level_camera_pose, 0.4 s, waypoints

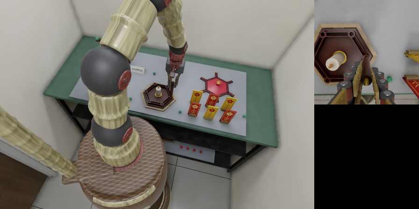R 103 871 691, 0 100 0, 98 0 -21, 16. Base. Camera 1039, 1 84 54, 100 -2 0
R526718423500600500598500479016 B500500500

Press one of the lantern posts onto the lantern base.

R526720423501600500598499479000
